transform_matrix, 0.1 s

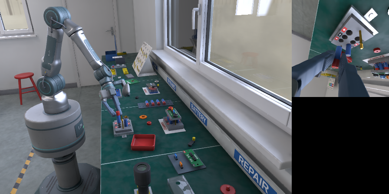R 477 -215 103, 38 -54 -75, 84 55 3, 16. Base. Camera 695 -1233 629, -6 92 -39, 100 5 -5
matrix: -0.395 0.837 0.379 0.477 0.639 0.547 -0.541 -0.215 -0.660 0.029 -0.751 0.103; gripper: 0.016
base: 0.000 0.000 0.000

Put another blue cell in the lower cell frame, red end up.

matrix: -0.394 0.837 0.380 0.477 0.639 0.547 -0.541 -0.215 -0.660 0.030 -0.750 0.085; gripper: 0.007
